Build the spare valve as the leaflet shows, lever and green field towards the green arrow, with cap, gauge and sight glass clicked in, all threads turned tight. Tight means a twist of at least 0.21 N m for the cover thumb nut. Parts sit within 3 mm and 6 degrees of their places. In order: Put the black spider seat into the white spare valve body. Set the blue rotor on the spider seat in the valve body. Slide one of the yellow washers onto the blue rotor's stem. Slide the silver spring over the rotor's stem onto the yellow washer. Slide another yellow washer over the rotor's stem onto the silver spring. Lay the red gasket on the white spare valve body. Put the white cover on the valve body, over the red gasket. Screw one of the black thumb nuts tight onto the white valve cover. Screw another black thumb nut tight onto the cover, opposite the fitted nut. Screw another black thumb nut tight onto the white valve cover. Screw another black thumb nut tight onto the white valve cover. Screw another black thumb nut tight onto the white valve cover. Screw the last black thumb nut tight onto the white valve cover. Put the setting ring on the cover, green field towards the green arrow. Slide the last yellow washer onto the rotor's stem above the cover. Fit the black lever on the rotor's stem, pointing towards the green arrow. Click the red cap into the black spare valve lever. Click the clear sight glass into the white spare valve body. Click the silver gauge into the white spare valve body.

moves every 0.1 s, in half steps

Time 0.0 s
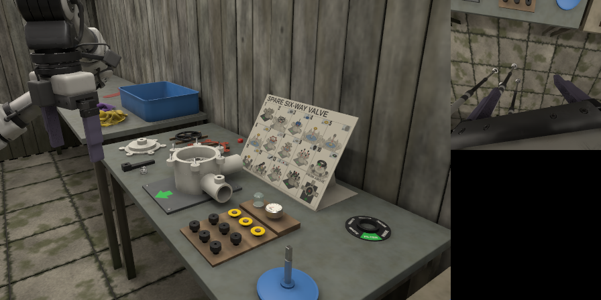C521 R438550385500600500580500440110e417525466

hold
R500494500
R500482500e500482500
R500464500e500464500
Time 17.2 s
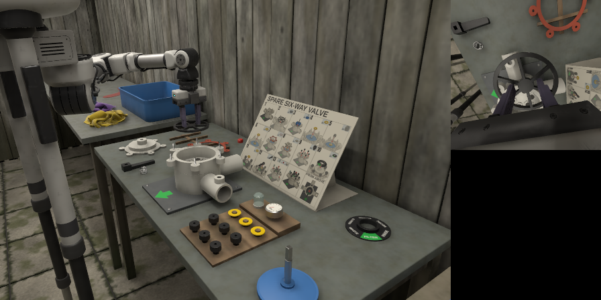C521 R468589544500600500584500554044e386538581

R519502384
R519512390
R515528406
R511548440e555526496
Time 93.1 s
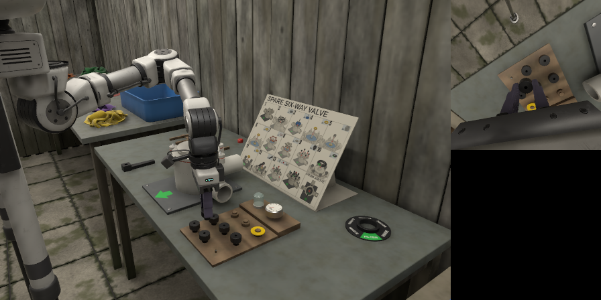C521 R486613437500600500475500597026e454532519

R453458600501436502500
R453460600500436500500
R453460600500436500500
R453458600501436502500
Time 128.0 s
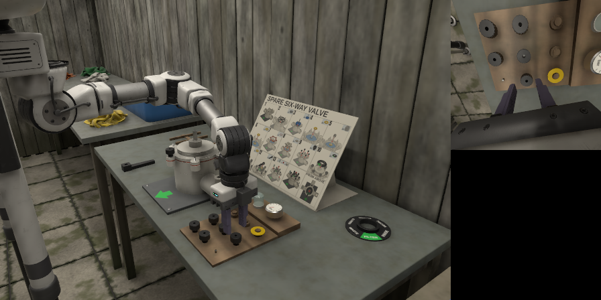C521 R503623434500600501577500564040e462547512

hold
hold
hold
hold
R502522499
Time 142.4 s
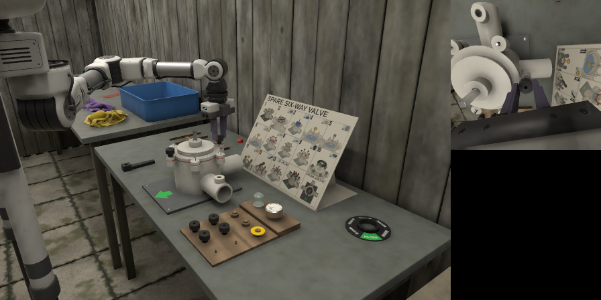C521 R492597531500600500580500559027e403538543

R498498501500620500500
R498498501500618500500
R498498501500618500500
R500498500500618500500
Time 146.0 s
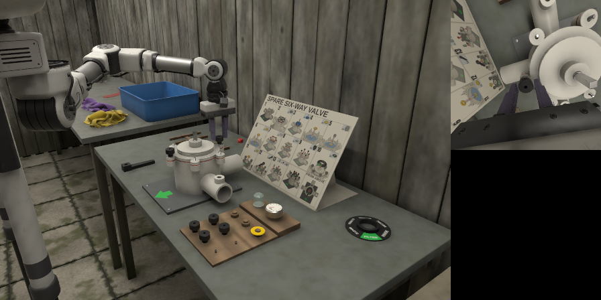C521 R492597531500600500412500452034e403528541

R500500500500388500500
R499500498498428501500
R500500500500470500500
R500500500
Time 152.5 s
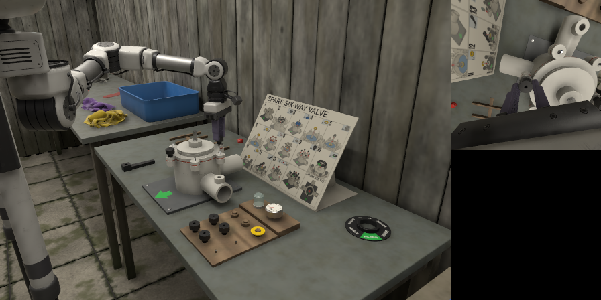C521 R492597531500600500453500412027e403526541

hold
hold
hold
hold
R500500500500548500500
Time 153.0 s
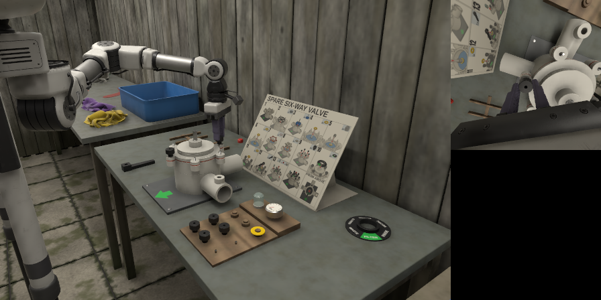C521 R492597531500600500457500410026e403526541

R500500500500594500500
R500500500500618500500
R500500500500618500500
R500500500499618498500
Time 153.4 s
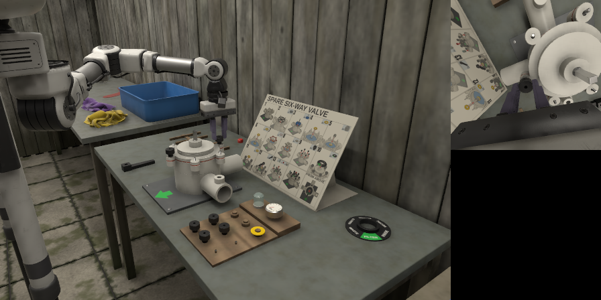C521 R492597531500600500405500469026e403529542

R500500500499618498500
R500500500500620500500
R500500500500620500500
R500500500499620498500
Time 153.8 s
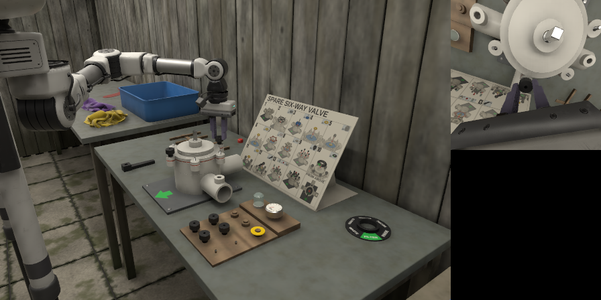C521 R492597531500600500413500550026e403532542

R500498500499618498500
R500498500499618498500e497520503
R500498500499618498500
R500498500499620498500
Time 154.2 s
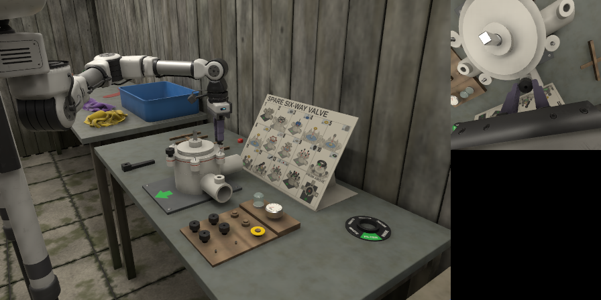C521 R492597531500600500479500598026e403536543

R498498501499620498500
R498498501499620498500
R498498501500618500500
R500498500500618500500
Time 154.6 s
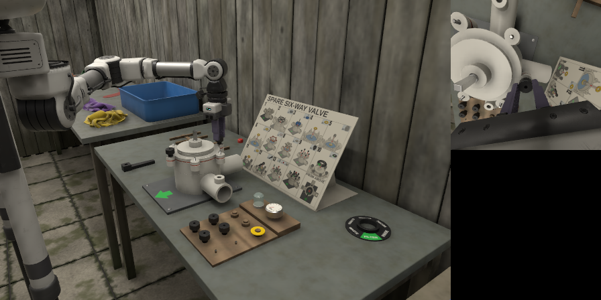C521 R492597531500600500558500581026e403538543

R500498500500620500500
R498498501500620500500
R498498501500618500500
R498498501500618500500
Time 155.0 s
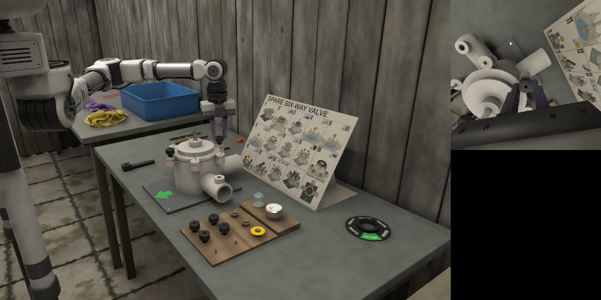C521 R492597531500600500599500512026e403539543

R498498501500620500500
R500498500500620500500
R500498500502618499500
R500498500502618499500
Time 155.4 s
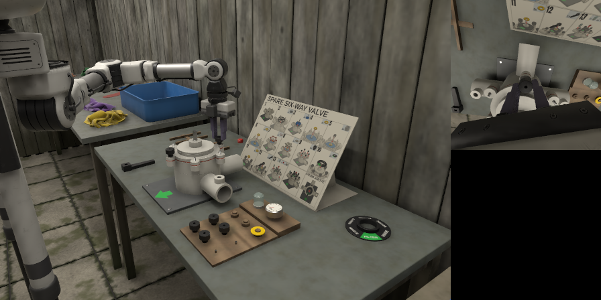C521 R492597531500600500575500434026e403541543

R498498501500620500510
R498498501500620500508
R500498500500604500500e498510501
R500498500500526500500
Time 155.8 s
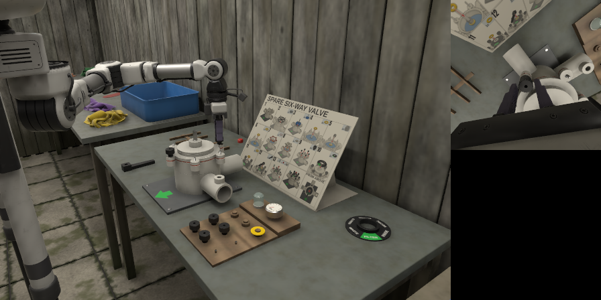C521 R492597531500600500510500401034e403542543

R500500500500440500500
R500500500500392500500
R500500500500382500500
R500500500500382500500e498500501
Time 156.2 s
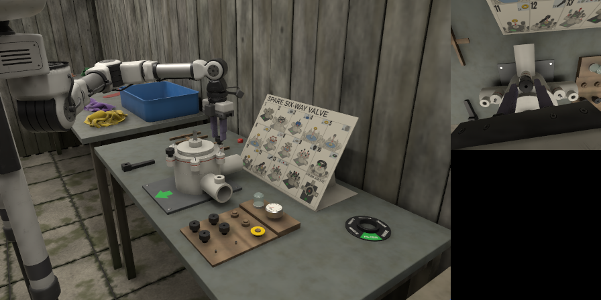C521 R492597531500600500574500432034e403541543

R500500500500380500500
R500500500500380500500
R500502500500382500500
R500500500500382500500
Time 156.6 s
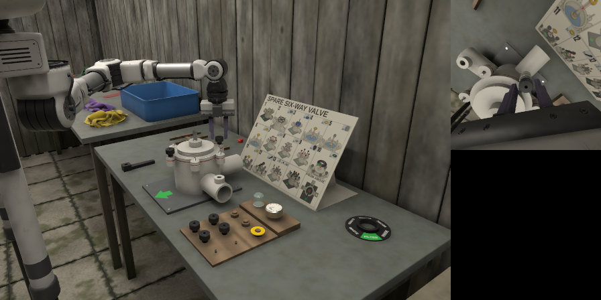C521 R492597531500600500600500509034e403540543

R500500500498382501500
R500498500498380501500
R500500500500380500500
R500500500500380500500e502496499
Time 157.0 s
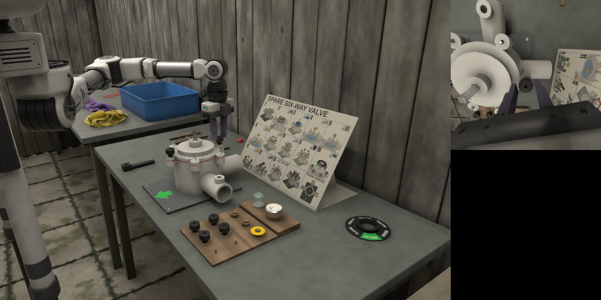C521 R492597531500600500560500580034e403538543

R500500500500382500500
R500500500500382500500
R500500500500382500500
R500500500500380500500
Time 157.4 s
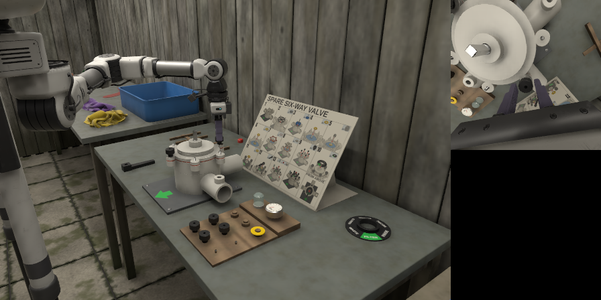C521 R492597531500600500481500598034e403536543

R500500500500380500500
R500500500500382500500
R500500500500382500500e498492499
R500500500500382500500
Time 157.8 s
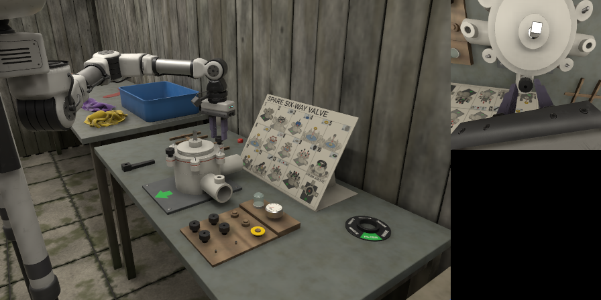C521 R492597531500600500414500552034e403534542

R500500500498380501500
R500498500498380501500
R500500500501380502500
R500500500501382502500e501484498
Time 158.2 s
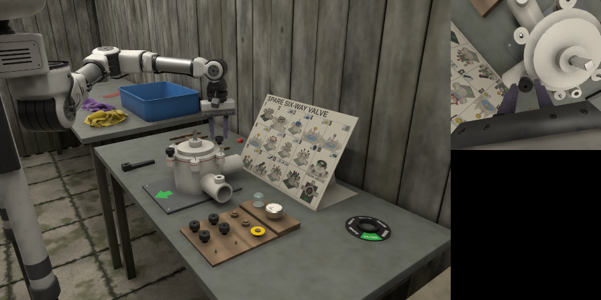C521 R492597531500600500402500481034e403530542

R500500500500382500482
R500500500500382500500
R500500500500388500500
R500500500500428500500
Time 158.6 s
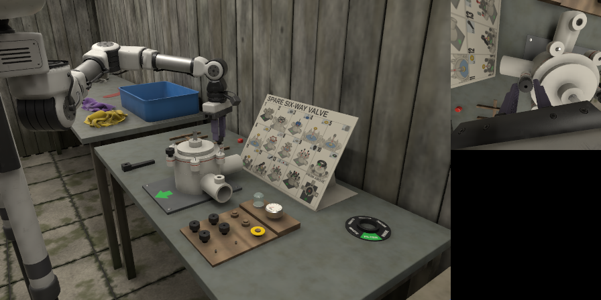C521 R492597531500600500453500412027e403527541

R500500500500470500500
hold
hold
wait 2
R500500500500546500500
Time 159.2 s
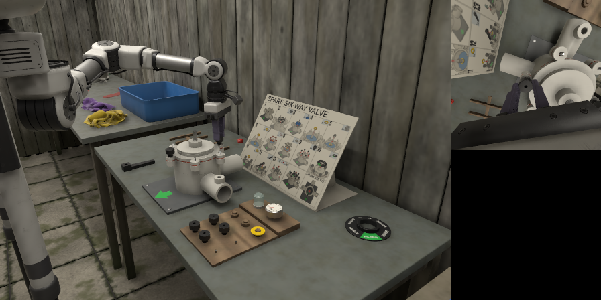C521 R492597531500600500458500409026e403526541

R500500500500592500500e499520504
R500500500500618500500
R500500500500618500500
R500500500500620500500
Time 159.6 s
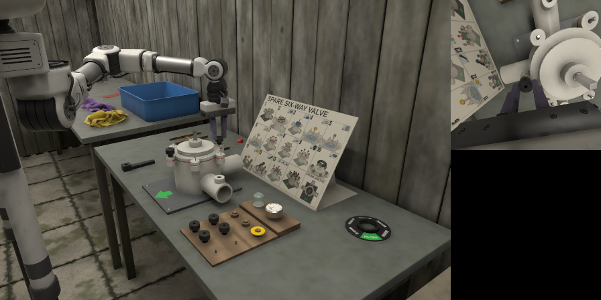C521 R492597531500600500409500459026e403530542

R500500500500620500500
R500500500500618500500
R500500500500618500500
R500500500500618500500
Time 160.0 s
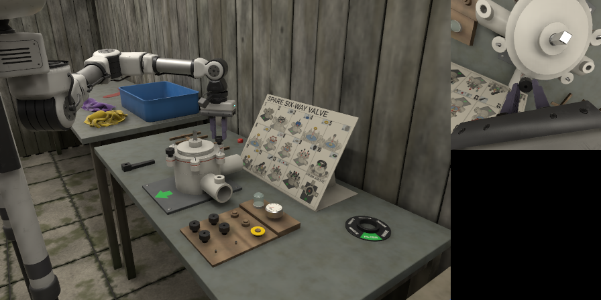C521 R492597531500600500408500540026e403533542

R500500500499620498500
R500500500499620498500
R498500501500620500500e497520503
R498500501500618500500
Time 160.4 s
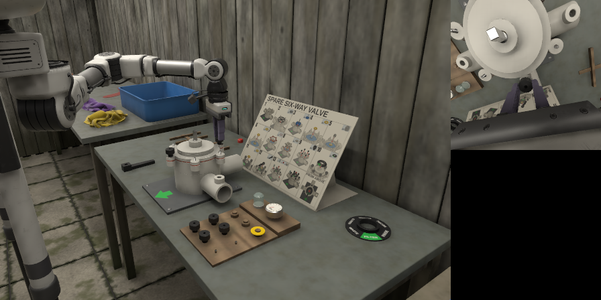C521 R492597531500600500459500591026e403536543

R498500501500618500500
R498500501500618500500
R498498501500620500500
R498498501500620500500
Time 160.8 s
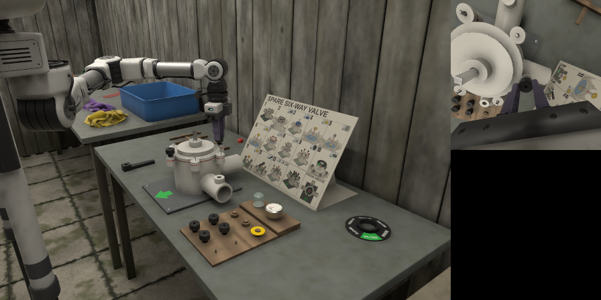C521 R492597531500600500549500587026e403538543

R498498501500618500500
R500500500500618500500
R500500500500620500500
R499500498500622500500
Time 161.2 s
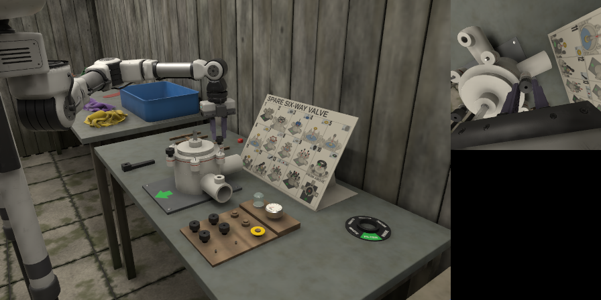C521 R492597531500600500594500534025e403539543

R499500498500624500500
R499500498500624500500
R499500498500616500500
R500500500500576500500
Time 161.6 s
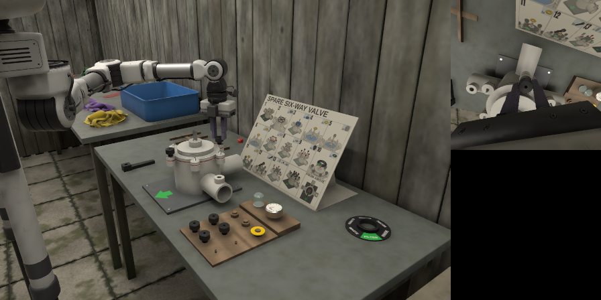C521 R492597531500600500584500445026e403541543

R498500501500534500500
hold
hold
R498500501501550502500
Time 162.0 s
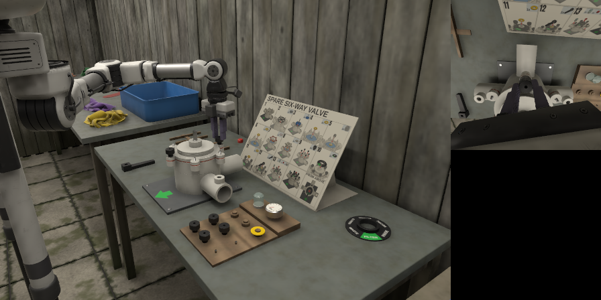C521 R492597531501600500576499434026e403541543

R498500501501588502500
R498500501500574500500
R498500501500534500500
hold
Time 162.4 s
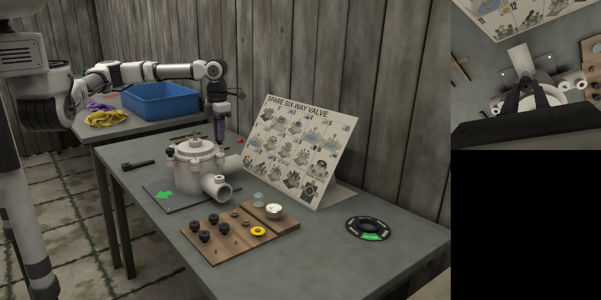C521 R492597531500600500543500410027e403541543

hold
R500500500500546500500e498506501
R500500500500584500500
R501500502500572500500
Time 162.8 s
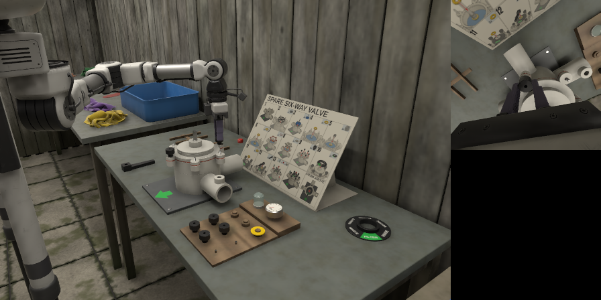C521 R492597531500600500523500403026e403542543

hold
hold
hold
R500500500502504499510
R500500500502504499508
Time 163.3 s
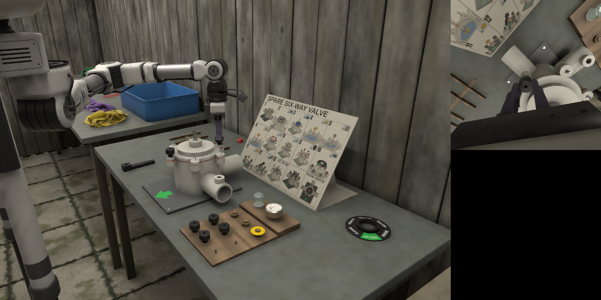C521 R492597531500600499502499400026e403542543

hold
hold
hold
hold
hold
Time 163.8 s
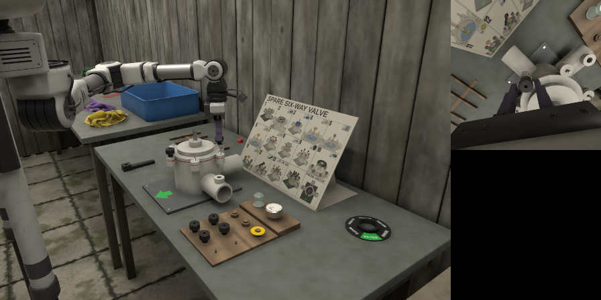C521 R492597531500600500501500400034e403542543

hold
R499470496
R498444488500496500506
R496442457500472500500
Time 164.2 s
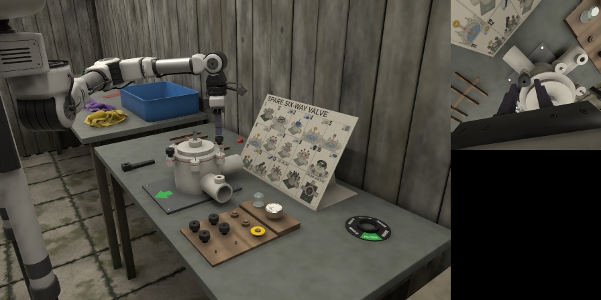C521 R492591530500600500502500400034e403539543

R492462425498446501500
R491486400498428501500
R490506390501422502500e522490496
R489520386501420502500e530496495
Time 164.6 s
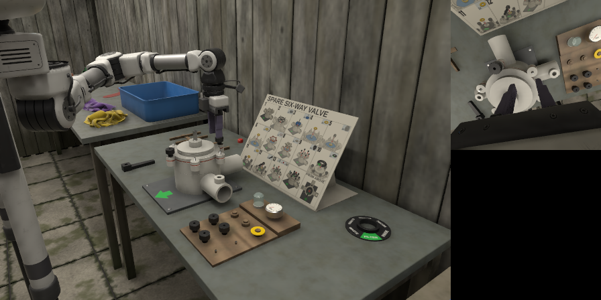C521 R490587512500600500545500411040e406535542

R489528388500422500500
R491536392498424501500
R489544395498426501500
R490548397498426501500
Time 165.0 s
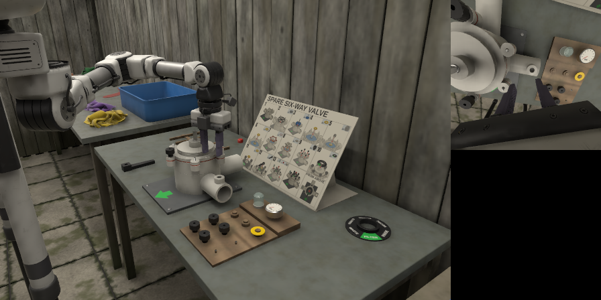C521 R488595487500600500587500451040e414535541

R490550397500426500500
R490550398500428500500
R490550398500428500500e570518477
R490550398498428499500e574524469
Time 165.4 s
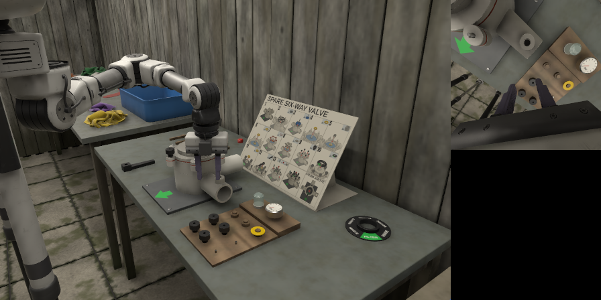C521 R486606466500600500600500500040e428536536

R490552397498426501500e578528466
R492550398500426500500e585530456
R493550400500428500500
R491552409500436500500
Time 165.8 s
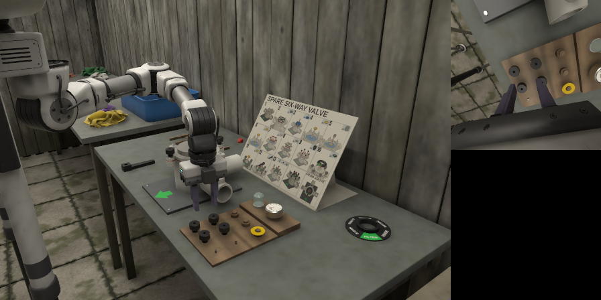C521 R484616446500600500588500548040e445542527

R492552423500446500500
R496534453499466498500
hold
hold
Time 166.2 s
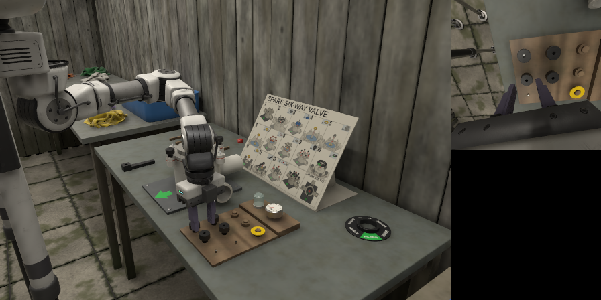C521 R483622437500600500576500565040e453547521

hold
R500500500
hold
hold
R501526502
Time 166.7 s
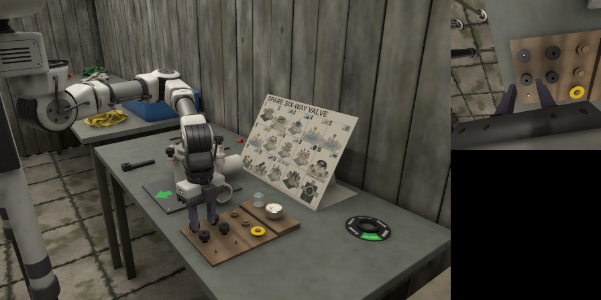C521 R483622437500600500576500565040e453547521

R502548501
R502544501
R502524499
hold
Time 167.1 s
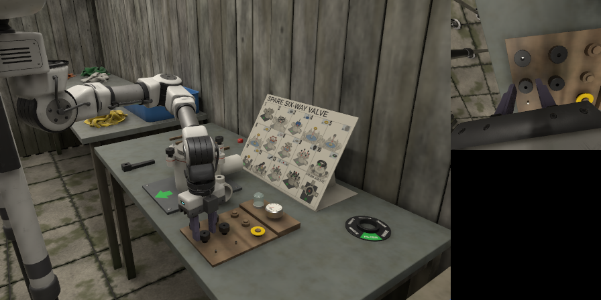C521 R484630438500600500576500565040e453551520

hold
hold
R500500500500500500476
hold
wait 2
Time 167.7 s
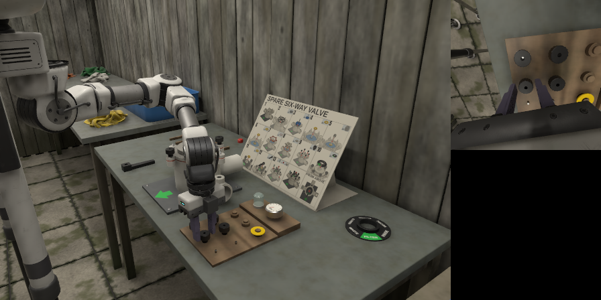C521 R484630438500600500576500565030e453551520

hold
hold
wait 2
R501472502
R498442507500496500500
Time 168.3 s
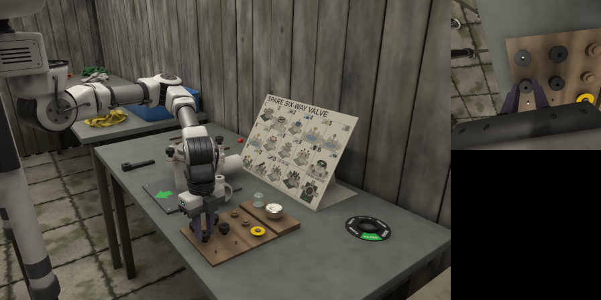C521 R484628438500600500576500565027e453550520

R491420526501478502500
R483418547501458502500
R476426572500434500500
R469438585500420500500e408470557
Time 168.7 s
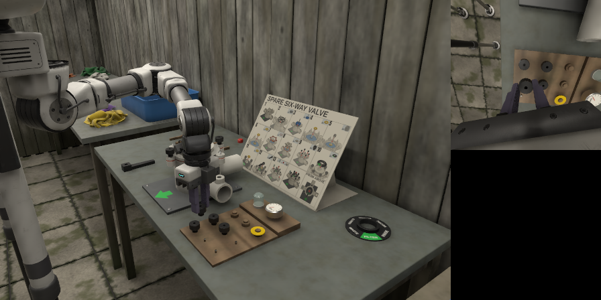C521 R481612446500600500556500583027e444541528

R467444591501414502500e398474556
R469446593501414502500
R469446593502414501500
R467446591502414499500
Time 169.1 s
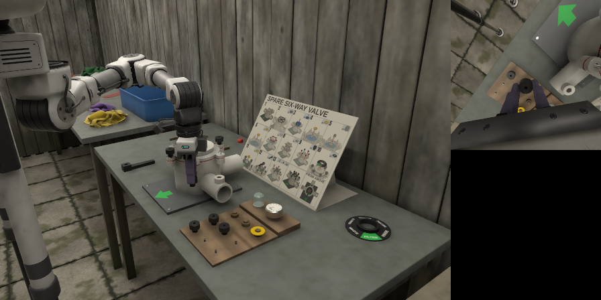C521 R474601465500600500498500600027e422535538

R467446591500414500500
R468446593500414500500
R469446593501414502500e392470508
R468448593501414502500e396474500
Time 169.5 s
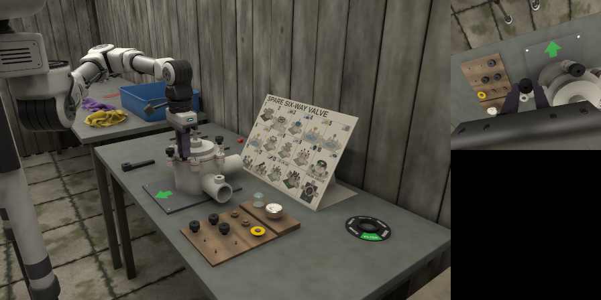C521 R468590484500600500441500581027e398528542

R468454595501412502500
R467462598502410501500
R465476600502408501500
R465490605502404499500
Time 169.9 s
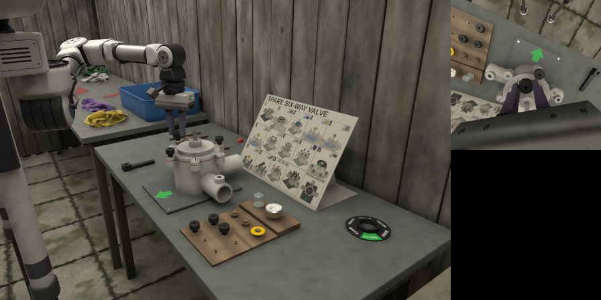C521 R461582504499600500405499530027e378522539

R465506605500402500500
R463520601500406500500e438500481
R470542586500420500500
R478556567502440499500
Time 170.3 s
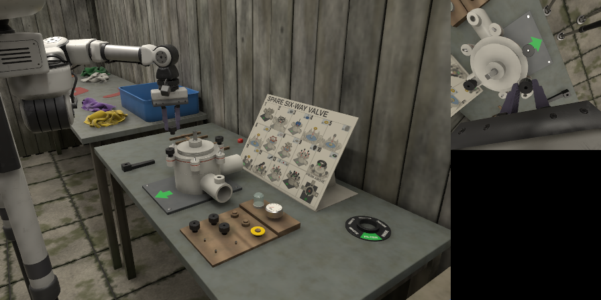C521 R454586524500600499406500466027e364522536

R488546537502466501500
R495524512
R500508500
hold
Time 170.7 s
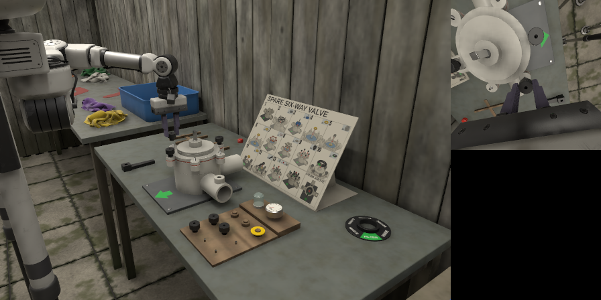C521 R452592529499600500412499452027e363524536

hold
hold
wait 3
R500506500499486498500
R502510501499470498500
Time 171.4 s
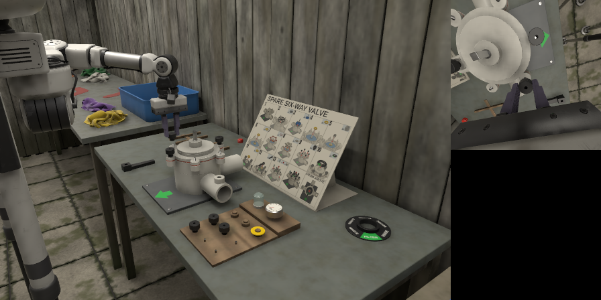C521 R452592529500600500414500450027e363524536

R502514501499462498500
R502512501500462500500
R500510500500464500500
R500508500500464500500
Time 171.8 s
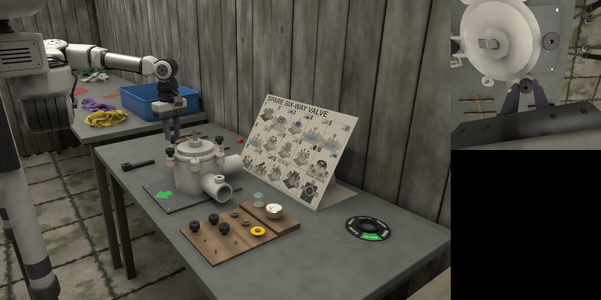C521 R453595529500600500430500429027e363523536

R500510500500462500500
R500510500500462500500
R500508500500464500500e502502501
R500506500500466500500
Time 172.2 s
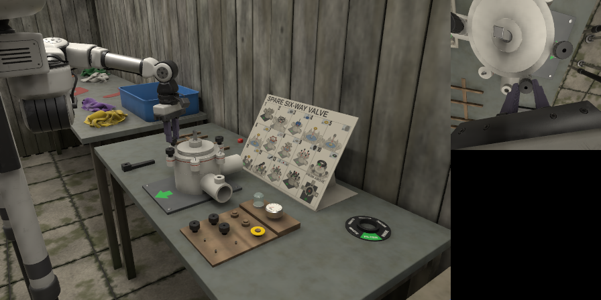C521 R453596529500600500448500414027e364522536

R500506500500476500500
hold
hold
hold
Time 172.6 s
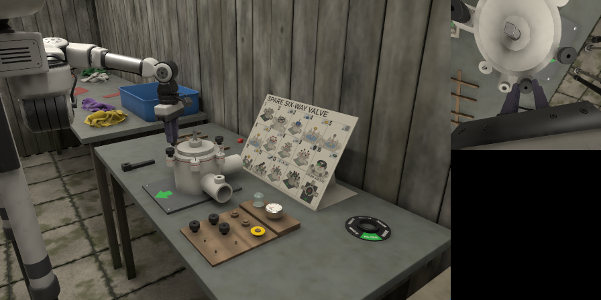C521 R453597529501600500460501408026e364522536

R500504500498546501500
R500504500500594500500
R500502500500618500500
R500502500500620500500
